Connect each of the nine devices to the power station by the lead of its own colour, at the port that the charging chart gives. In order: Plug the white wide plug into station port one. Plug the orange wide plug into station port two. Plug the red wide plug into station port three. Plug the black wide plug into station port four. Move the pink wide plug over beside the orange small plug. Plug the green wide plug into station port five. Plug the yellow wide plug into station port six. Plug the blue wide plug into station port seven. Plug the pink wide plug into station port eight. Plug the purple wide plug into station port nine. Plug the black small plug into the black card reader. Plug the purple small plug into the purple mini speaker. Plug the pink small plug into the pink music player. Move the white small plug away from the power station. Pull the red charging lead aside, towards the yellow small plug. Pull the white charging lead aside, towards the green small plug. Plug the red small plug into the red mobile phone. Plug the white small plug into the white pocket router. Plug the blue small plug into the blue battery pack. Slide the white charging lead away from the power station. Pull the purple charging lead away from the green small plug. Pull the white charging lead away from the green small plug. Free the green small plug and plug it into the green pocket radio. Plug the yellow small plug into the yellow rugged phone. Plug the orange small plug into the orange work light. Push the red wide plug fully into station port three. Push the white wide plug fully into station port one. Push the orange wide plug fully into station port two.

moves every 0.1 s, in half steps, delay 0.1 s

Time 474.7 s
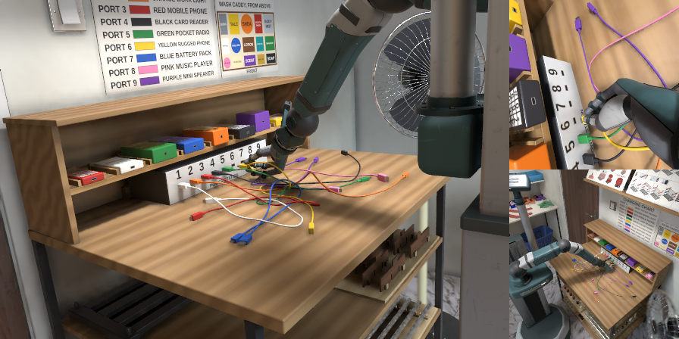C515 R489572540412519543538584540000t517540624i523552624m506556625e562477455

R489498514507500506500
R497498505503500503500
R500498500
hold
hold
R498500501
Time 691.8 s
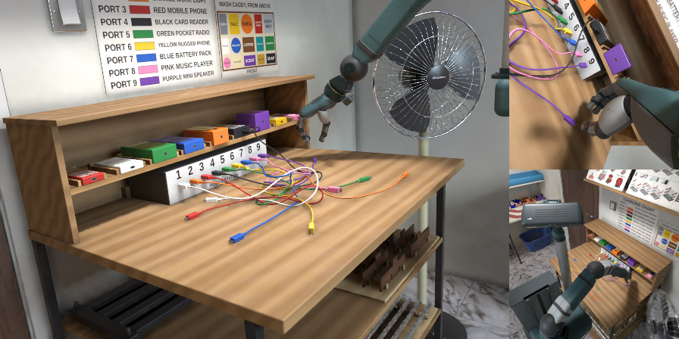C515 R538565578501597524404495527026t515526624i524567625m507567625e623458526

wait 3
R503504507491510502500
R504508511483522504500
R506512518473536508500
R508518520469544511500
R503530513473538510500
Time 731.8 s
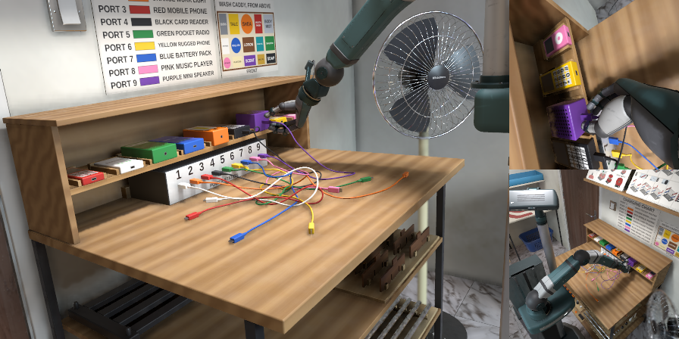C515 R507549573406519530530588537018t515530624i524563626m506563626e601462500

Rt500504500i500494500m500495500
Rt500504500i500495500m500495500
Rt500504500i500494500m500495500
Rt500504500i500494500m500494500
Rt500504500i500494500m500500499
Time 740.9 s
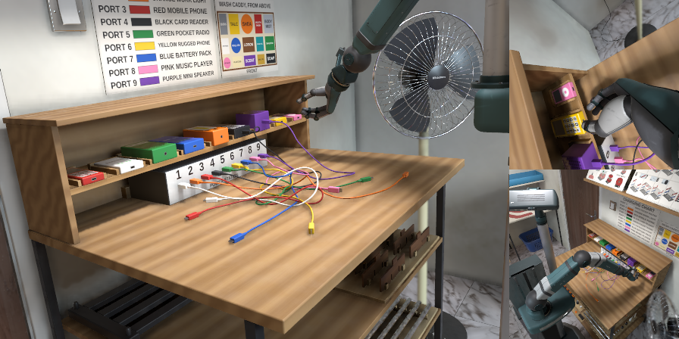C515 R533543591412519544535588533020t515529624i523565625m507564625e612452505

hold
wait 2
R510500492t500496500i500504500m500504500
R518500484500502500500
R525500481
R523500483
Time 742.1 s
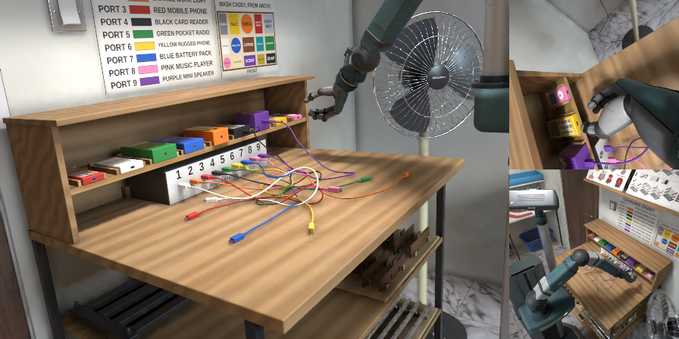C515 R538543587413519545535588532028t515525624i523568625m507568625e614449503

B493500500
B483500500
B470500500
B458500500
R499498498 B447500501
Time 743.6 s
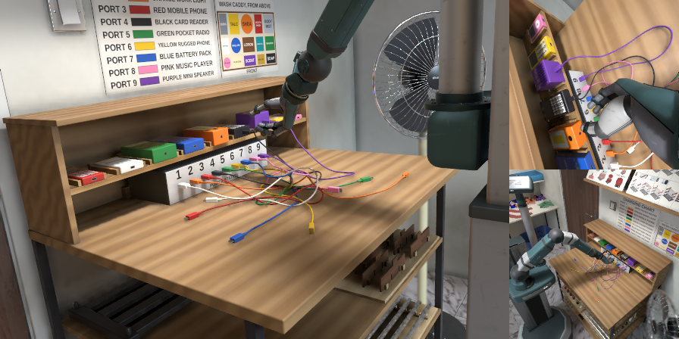C515 R496543534413519545535588532028t515525624i523568625m507568625e574448451

hold
hold
R520508492510492494500 B500500500
R539518480523484489500
R561528467537474482500
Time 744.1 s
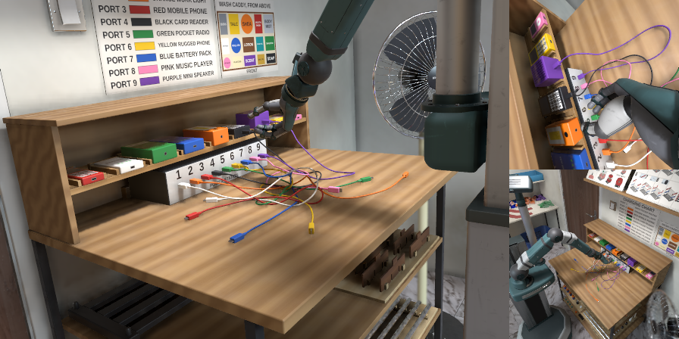C515 R499544530411519541537584541028t515525624i523569625m507568625e573447448

R577536459547470476500
R585540454550468471500
R583538452552470469500
R583538452553472467500
R582538449553474465500
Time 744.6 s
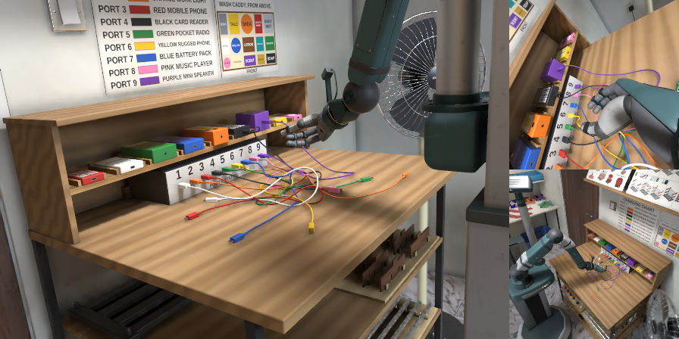C515 R520554518408528526537546581028t515525624i523569625m507568625e578448452

R580540447554476463500
R576538446552480461500
R576538446552482461500
R572536447550484460500
R558530456541488466500
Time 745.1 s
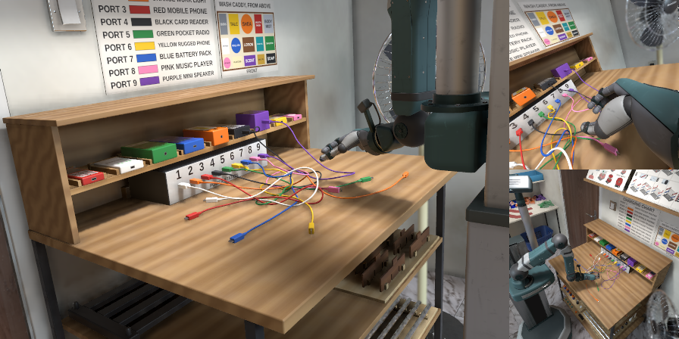C515 R541564504417548529528491596028t515525624i523569625m507568625e579456460

R540524468530492476500
R521514482517496488500
hold
hold
hold
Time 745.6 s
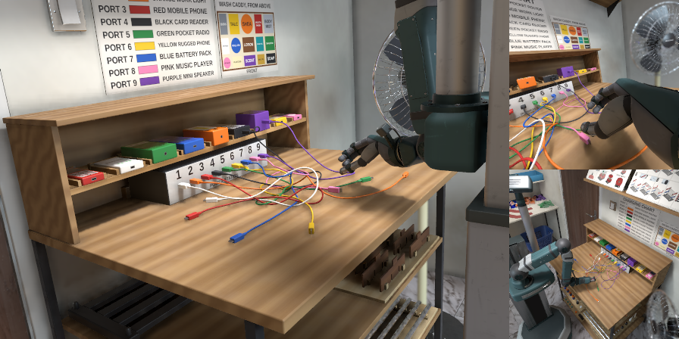C515 R546568500422553533522474594028t515525624i523569625m507568625e579462463

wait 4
R496510501
R489522502500498500500
R483536502500496500500
R479546501500496500500
R481544502
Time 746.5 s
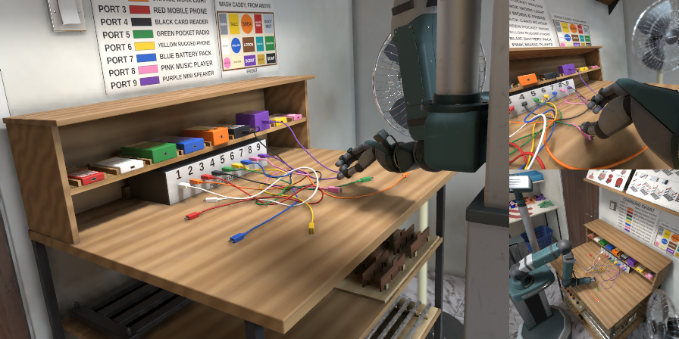C515 R543573501421553532521474594028t515525624i523569625m507568625e576469464

R485536503500498500500
R489526502500498500500
R494516501
hold
hold
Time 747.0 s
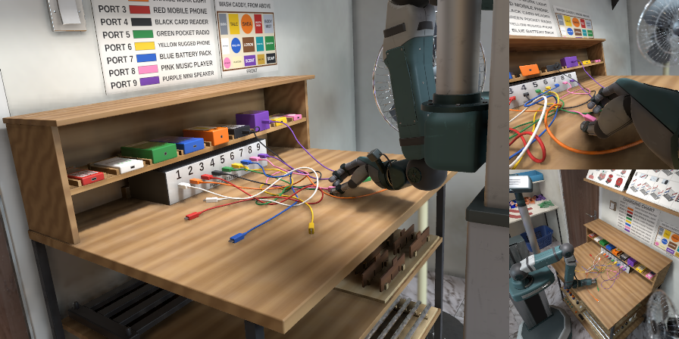C515 R540580501420552530519474595027t517527624i523569625m507568625e574475465

Rt498504500i500496500m500495500
hold
Ri500496500m500495500
Rt498503500i500496500m500495500
Rt498503500i500496500m500495500
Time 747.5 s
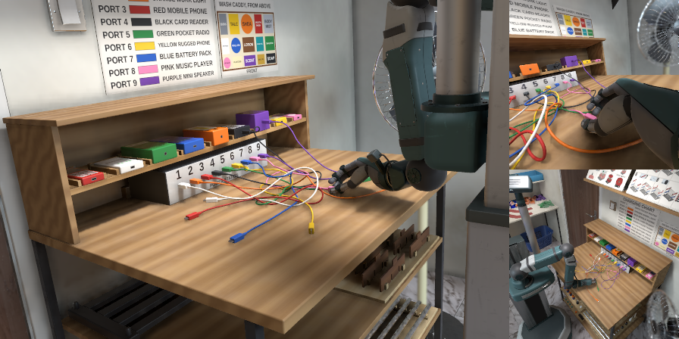C515 R540581501420553530519474595017t517531624i523564625m507563625e574475465

Rt498503500i500496500m500495500
Rt498503500i500495500m500495500
Rt499503500i500495500m500494500
Rt499504500i500495500m499494499
Rt499504500i500495500m499493499
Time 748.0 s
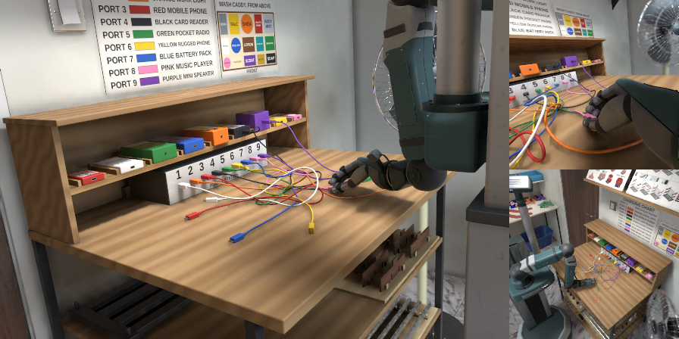C515 R540580501421553530519474595007t516535624i523557625m507557626e574475465

Rt500499500i500495500m499498499
Ri500495500
Rt500505498i500499499m500495497
Rt501510497i499498498m499493497
Rt501514496i499498498m499491496
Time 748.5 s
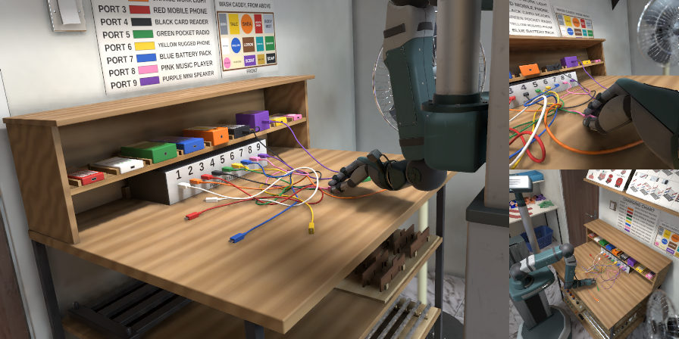C515 R540580501420552530519474595002t516537624i523552625m507557626e574475465

Rt500511497m499491496
Ri500498499
Rt500508497
hold
hold
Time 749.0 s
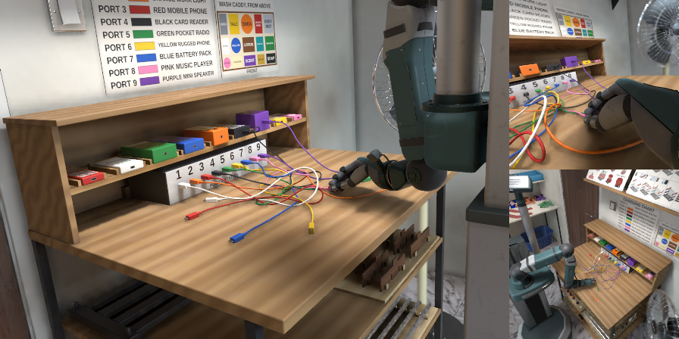C515 R540580501420552530519474595000t516539623i523551624m507557626e574475465

R502492500
R510480502500502500500
R530470511500508500500t499506498i499499500
R553466521500512500500t499505499i500500501
R568472536500518500500
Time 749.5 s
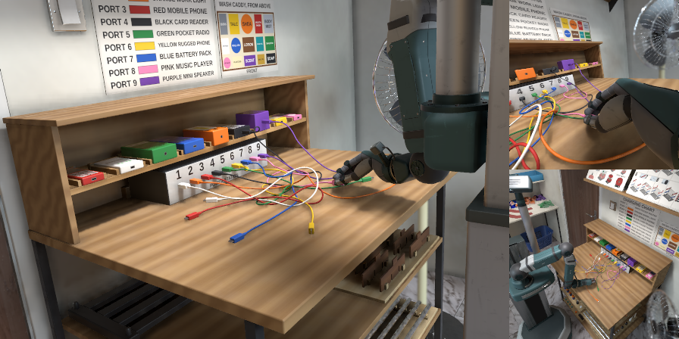C515 R546575503422553534524474594001t516538624i523551624m507556626e578470466

R570482551500520500500m499492497
R567494565500520500500t499504499i500501500m499494498
R565500575500520500500t498503499m500495498
R560506576500518500500t498504499m500494497
R552512576498516500500t499505498
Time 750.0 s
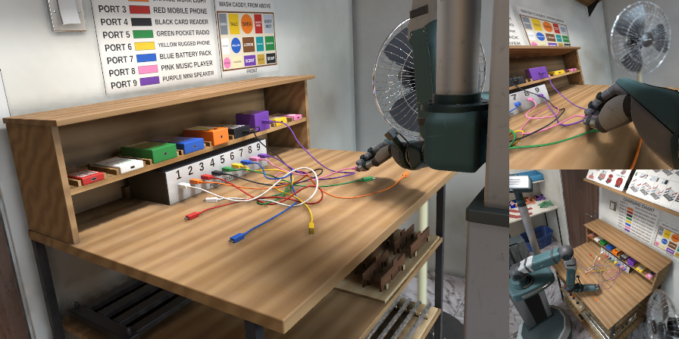C515 R563574520429553547539474588002t516537624i523552625m507556626e591468471

R543518572498514501500t499507498i500499500
R536522566496512499500t500509497i500499499m499493496
R525524549492506492500t500509497i500498499m499492496
R517520535486502482500t500510497m499491496
R509510523478494470500
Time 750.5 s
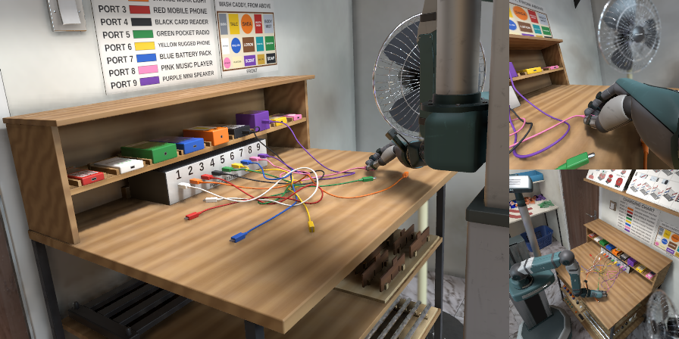C515 R570579534434557549545477587000t516538624i523551624m506556626e596471474

R507500516473486459500
R505496514470480452500t499509497i499498499m499490495
R505498514471476450500t498505499i499499500m500492496
R503502513473470450500t498505498i499497499
R502504511476466451500t498506498i499495499m500491496
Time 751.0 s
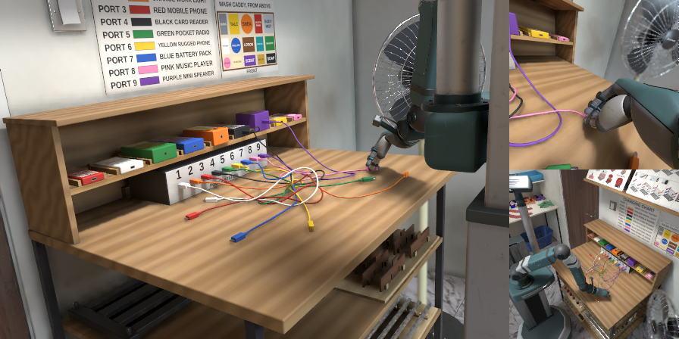C515 R571579538460589520519486597002t516538624i524554625m507556627e599456468

R500506508482462453500t498509497i498493497
R500506508486458454500t499512496i498496498m499493496
R501510506490454456500
R501512506495452458500t500512496
R501512502505452462500i499496499
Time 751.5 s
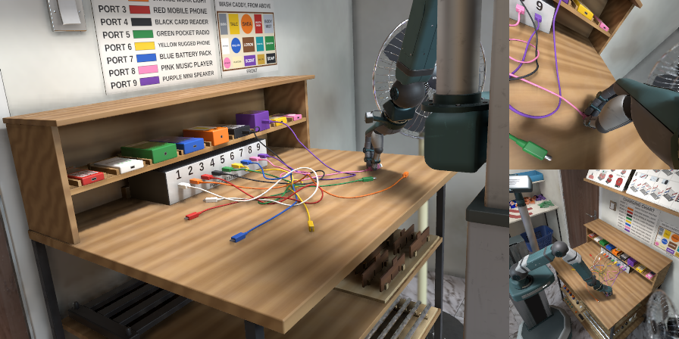C515 R572579540495600503478496597003t515536624i523552624m507555626e598453466

R502514500513452464500
R504516499520452466500
R504516499524454467500
R506516499521464472500t501513496i499497499
R506516499515474481500
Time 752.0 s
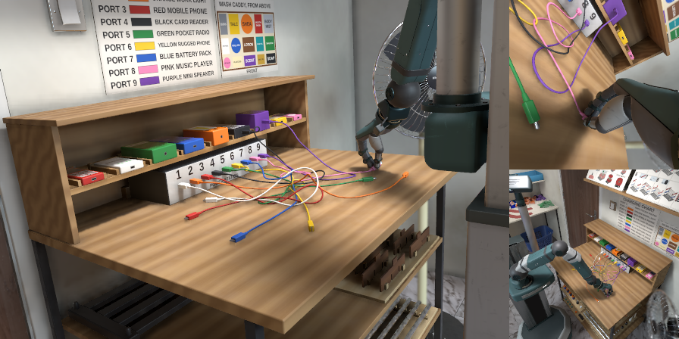C515 R573579541519596522441493580003t515535625i523552624m507555626e596453466

R504516499509486490500
R504516499
hold
hold
Rt501507498i500499500m500497499
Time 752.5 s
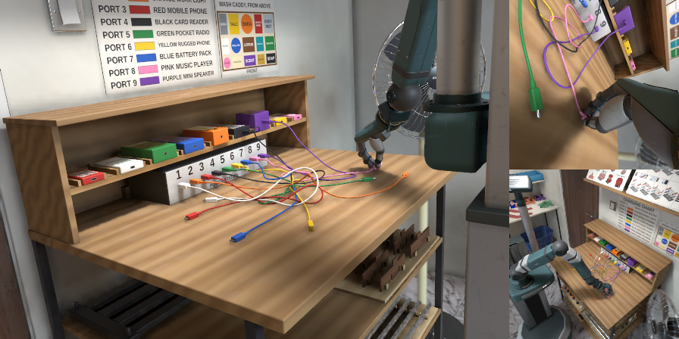C515 R573579541521594527436492576002t515535625i523552624m507554625e596454466

Rt500499500i500499500m500500501
Rt500498500i500502500m500502500
Rt500496500i500505501m500504500
Rt500496499i501509501m500508499
Ri501512502
